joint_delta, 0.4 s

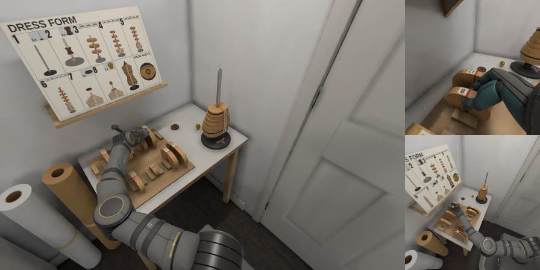R joints -29 93 -86 65 69 35 83, 702 -170 79, 66 -3 -75, -4 -100 0, 9, tips 13 24 105, 13 53 106, 6 36 62. Torso joints 434. Base. Camera -1 100 713, 52 -53 -67, -71 -71 0

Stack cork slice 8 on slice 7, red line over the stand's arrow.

R497490497506498507500491t501514496i502487495m500500495 B500500500
